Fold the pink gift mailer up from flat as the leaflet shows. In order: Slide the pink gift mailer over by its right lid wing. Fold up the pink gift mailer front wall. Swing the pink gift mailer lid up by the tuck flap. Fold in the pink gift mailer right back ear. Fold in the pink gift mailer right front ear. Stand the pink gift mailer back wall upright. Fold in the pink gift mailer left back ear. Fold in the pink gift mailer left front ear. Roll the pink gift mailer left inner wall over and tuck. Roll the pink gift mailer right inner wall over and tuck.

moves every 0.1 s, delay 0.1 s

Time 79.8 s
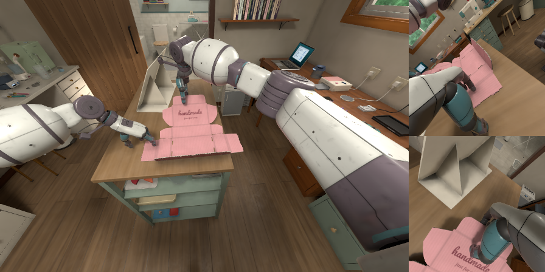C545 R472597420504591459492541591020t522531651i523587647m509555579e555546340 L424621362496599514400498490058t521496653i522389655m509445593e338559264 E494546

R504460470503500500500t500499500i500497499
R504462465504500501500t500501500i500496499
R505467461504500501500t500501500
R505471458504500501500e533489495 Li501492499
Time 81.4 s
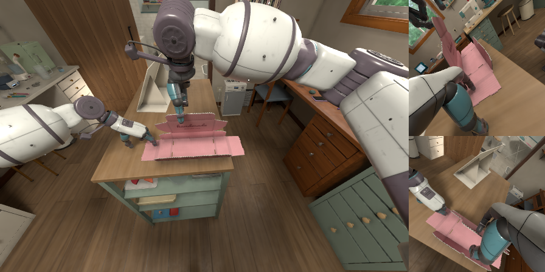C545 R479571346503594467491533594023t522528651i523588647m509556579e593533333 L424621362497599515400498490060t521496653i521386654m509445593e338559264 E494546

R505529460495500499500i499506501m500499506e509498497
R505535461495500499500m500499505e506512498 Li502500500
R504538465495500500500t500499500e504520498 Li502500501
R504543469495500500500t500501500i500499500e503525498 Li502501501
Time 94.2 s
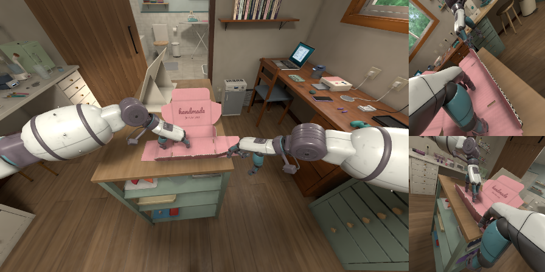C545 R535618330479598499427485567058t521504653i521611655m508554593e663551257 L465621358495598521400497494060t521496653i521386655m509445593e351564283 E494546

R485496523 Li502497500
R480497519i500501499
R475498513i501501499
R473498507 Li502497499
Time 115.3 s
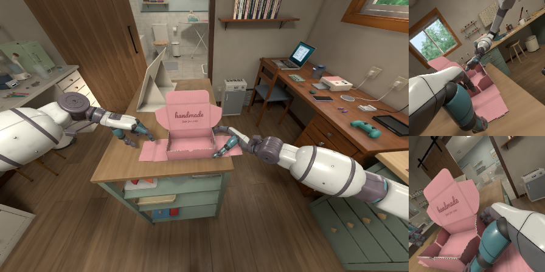C545 R509620359409541496496499600119t522483649i531632648m506632655e648588263 L428610357530595502405530495050t521491653i521393654m509446593e338567259 E494546

Rt498513502i499494501
L500501500
hold
L499502500
hold
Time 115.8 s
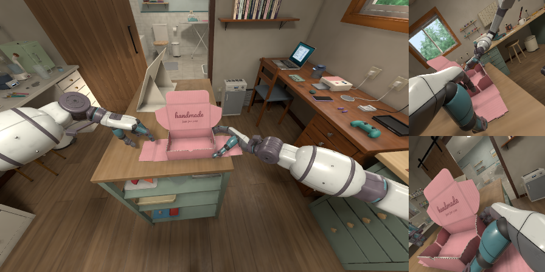C545 R509620359409541496496499600119t522483649i530632648m506632655e648588263 L428610357529596502405529495050t521491653i521393654m509446593e339567260 E494546

hold
hold
L500507500t500498500i500503499
L500513501t500496498i500506495
L500517501t501492491i501507493
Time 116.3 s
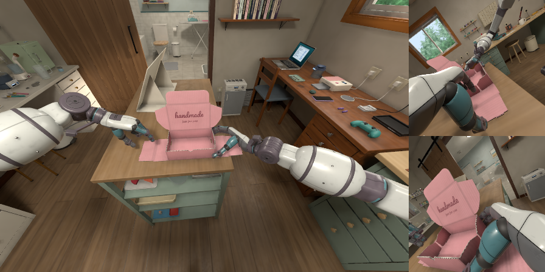C545 R509620359409541496496499600119t522483649i530632648m506632655e648588263 L428611357529596502405529495050t521490653i521394654m509446593e339567260 E494546

L500516502i501505492e501503501
L500516501t500497494i501504492
L501514501t500499495i501502494
L501512500t500497497i500501500
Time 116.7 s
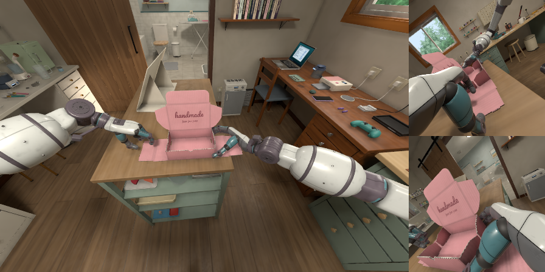C545 R509620359409541496496499600119t523483649i530632648m506632655e648588263 L428618358529596502405529495037t522482645i522403645m509446593e339569260 E494546

L501511500t501491496i500506501m500500497
L501511500t500499499i500501499m500499500
L501511500t501496500i501505497m500500498
Lt501493499i502508496m500500496
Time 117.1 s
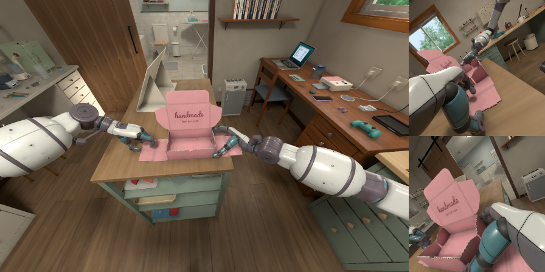C545 R509620359409541496496499600119t523483649i530632648m506632655e648588263 L429622358529596502405529495029t523476641i523407643m509446591e340571260 E494546

Lt501505499i500497499m500500501
Lt501507499
Lt501511500
Lt499510501
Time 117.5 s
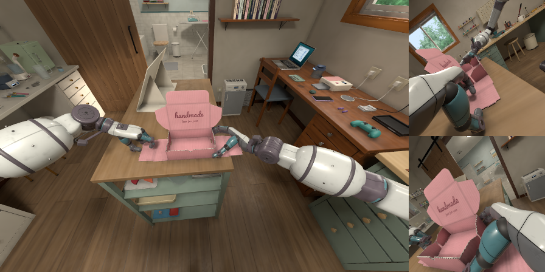C545 R509620359409541496496499600119t523483649i530632648m506632655e648588263 L429623358529596502404529495027t523474639i524407641m509446592e340571260 E494546

L503502501t499510501
L506501501t500509501
L509502501t499508502
L509502501t498506502
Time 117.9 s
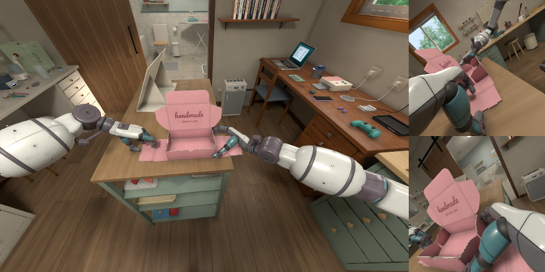C545 R509620359409541496495499600119t523483649i530632648m506632655e648588263 L430623358529596502404529495036t523481638i523404641m509445593e340571261 E494546

L509503501t498503502
L508503501t499501501
L505501501t500499501
L504498501t501497501
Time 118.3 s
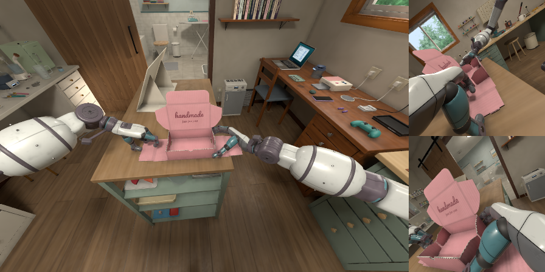C545 R509620359409541496496499600119t523483649i530632648m506632655e648588263 L433622358528596502404528495041t522486639i523404641m509445593e341572262 E494546

L503496501t501496500e500497501
L503494501t501495499
L500495500t500493498
L497498499
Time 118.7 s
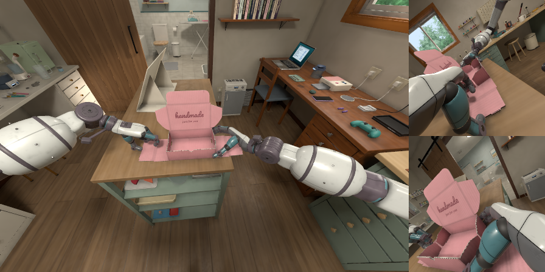C545 R510620359409541496495499600119t522483649i530632648m506632655e648588263 L433621358529596502404529495040t523485641i523404641m509445593e341571262 E494546

L494500500t499493498
L492500500t499494498
L491501500
L491503499t500499500
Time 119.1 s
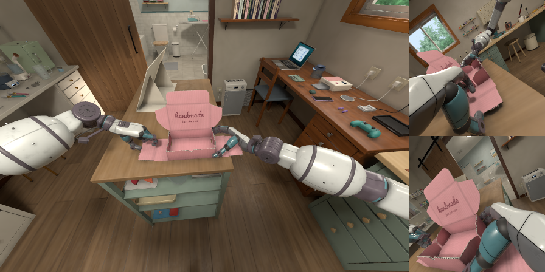C545 R509620359409541496495499600119t523483649i530632648m506632655e648588263 L431620358529596502404529495033t522478639i523404641m509445593e340571261 E494546

L494509499t501502501
L498512500t501503501
L502509501
L505503501t500502501
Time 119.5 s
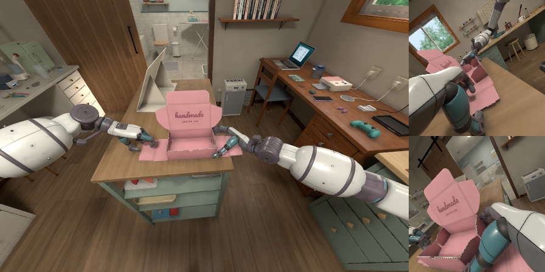C545 R509620360409541496496499600119t523483649i530632648m506632655e648588263 L429623358529596502405530495033t523478639i523404641m509445593e340571260 E494546

L508503501t499502501
L509503501
L509503501
L509502501t500501502
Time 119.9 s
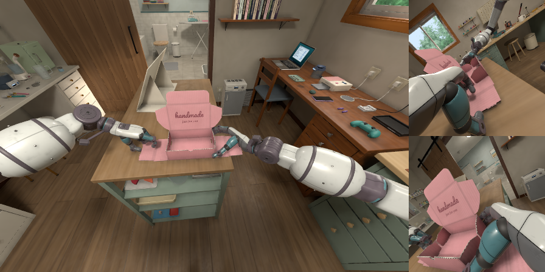C545 R509620360409541497496499600119t523483649i530632648m506632655e648589263 L431623358529596502404529495034t522480639i523404641m509445593e341572261 E494546

L508499501t500501502
L508496501e500497503
L506494501
L505492501t500496499
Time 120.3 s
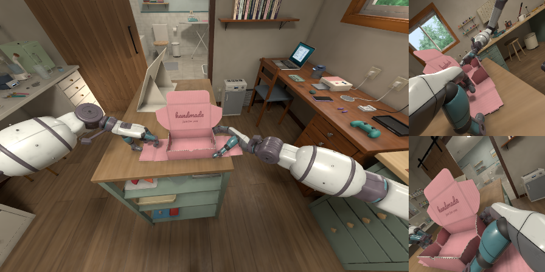C545 R510620360409541497496499600119t523483649i530632648m506632655e648588263 L433622358528596502404528495039t522484641i523404641m509445593e341571262 E494546

L506488501t500495498
L509485501t500494498
L514482501t500493497
L518482501t500492497
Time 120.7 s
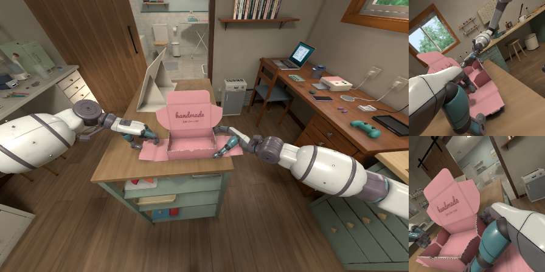C545 R510620360409541496496499600119t522483649i530632648m506632655e648588263 L434617358529596502404529495039t523484642i523404641m509445593e341570262 E494546

L523485502t499492497
L526489503t499493497
L528495502t499495498
L526501502e506503511
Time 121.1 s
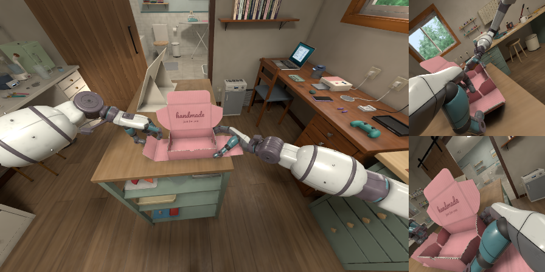C545 R510620360409541496496499600119t521483649i530632648m506632654e648588263 L440610359528596502404528495032t523478638i523404641m509445593e342569266 E494546

L517506502500500496500t500500501
L506507502500500494500t500501502
L494511500501500491500t500501502
L488512499501500491500t499501501
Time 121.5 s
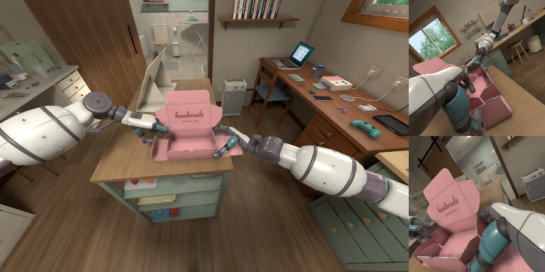C545 R510619359409541497496499600119t522483649i530632648m506632655e648588263 L448611359532595502405532495032t522477638i523404641m509445593e344570268 E494546

L489510499501500493500t499501501
L494505500500500496500
Lt500501501
Lt500501500
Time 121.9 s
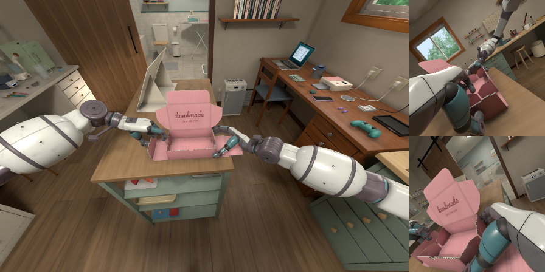C545 R510619359409541497496499600119t522483649i530632648m506632655e648588263 L444614359541591503409541495034t521479640i523404641m509445593e343574264 E494546

hold
Lt501500500
Lt502499500
hold
L500501500500500501500t501499499i501504494
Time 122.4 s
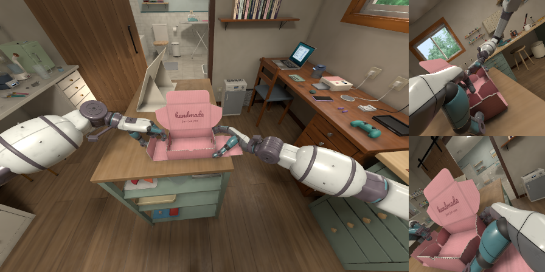C545 R510619359409541497496499600119t522483649i530632648m506632655e648588263 L444614359541591502409541495035t523481640i523404641m509445593e343574264 E494546

L499502500500500502500i501505494
L498503500500500503500i501505495
L497503500500500504500i501504499
L497503500500500504500i501505500
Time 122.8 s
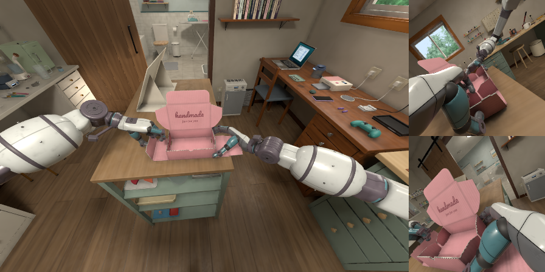C545 R510619359409541496496499600119t522483649i530632648m506632655e648588263 L443615359538593502408538495032t523480639i525409635m509445593e343573264 E494546

L497503501499500504500i500505500
L497504501499500504500i500505500
L497504501500500504500i500505500
L497504500500500504500i501505500
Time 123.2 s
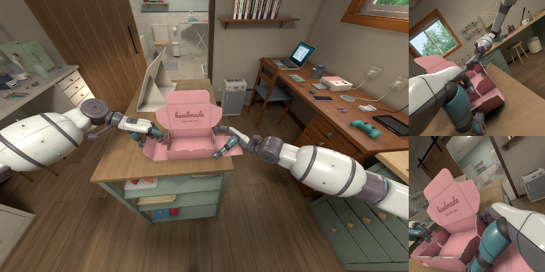C545 R509619359409541496496499600119t523483649i530632648m506632655e648588263 L442616359533595502406533495030t523480639i525415635m509445593e343572265 E494546

L496503500500500504500i501505500
L497503500499500503500i501505500
L497503501499500503500i500505500
L497503501500500504500i500505500
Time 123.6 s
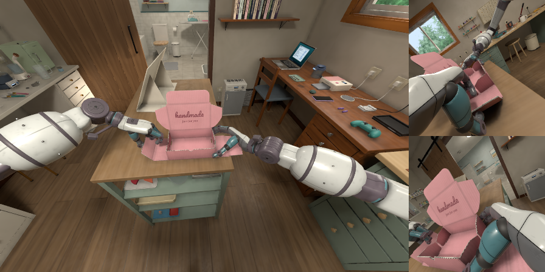C545 R509619359409541497496499600119t523483649i530632648m506632655e648588263 L441617359528596501404528495026t523480639i526421635m509445593e343571266 E494546

L497503500500500504500i500505500
L497503500500500504500i501505500
L497503500500500504500i501505500
L498502501i501505500
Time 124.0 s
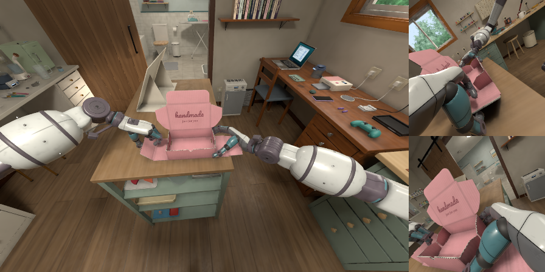C545 R509619359409541497496499600119t523483649i530632648m506632655e648588263 L439619359523597502403523495023t523480639i527427635m509445593e343570266 E494546

Li500505500
Li500505500
Lt500496497i500501499
Lt501488494i501506496m500500497
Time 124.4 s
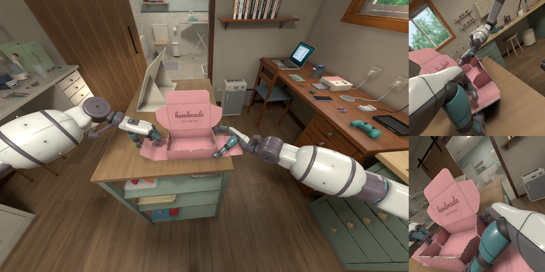C545 R509619359409541497496499600119t523483649i530632648m506632655e648588263 L439619359521598502402521495020t523480639i528433635m509445593e343570267 E494546

Lt501496494i500501500m499500500
Lt501496499i501504499m500500499
Lt501491500i502509496m500500497
Lt502479493i504518489
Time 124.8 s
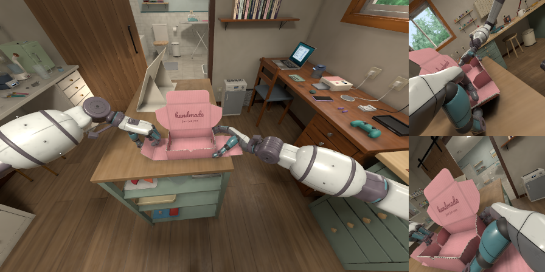C545 R509619359409541497496499600119t523483649i530632648m506632655e648588263 L439619359521598502402521495011t524473634i528436634m508445592e343570267 E494546

Lt502480491i503516490m500500496
Lt501481490i502512493m500500496
Lt501481491m500500496
Li503513492m500500496
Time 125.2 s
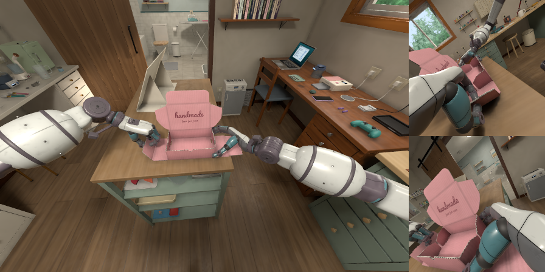C545 R509619359409541496496499600119t523483649i530632648m506632655e648588263 L439619359521598502402521495000t525463634i530443631m509445586e343570267 E494546

Lm500500496
Li503514490m500500496
L499499500
L501490500500500499500m500499497e499493502
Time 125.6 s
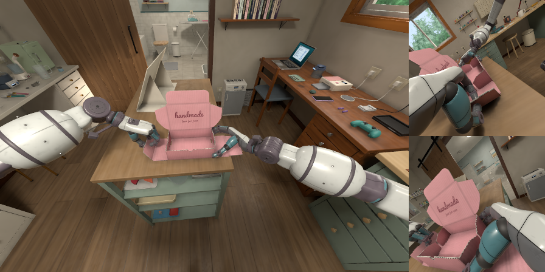C545 R509619359409541497496499600119t523483649i530632648m506632655e648589263 L439619359521598502402522495000t525463634i529443631m509445581e343570267 E494546

L503479501500500498500
L508473501500500501500
L513474501499500505500
L519476502499500509500
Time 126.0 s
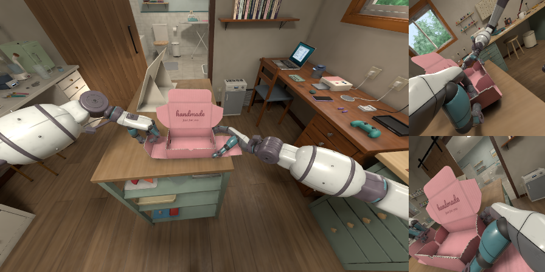C545 R509620359409541496495499600119t523483649i530632648m506632655e648588263 L441611359521598502402522495000t525462634i529444632m509444579e343568268 E494546

L524480502499500511500
L529485502499500513500
L532489503498500515500e519484537
L533493503498500517500
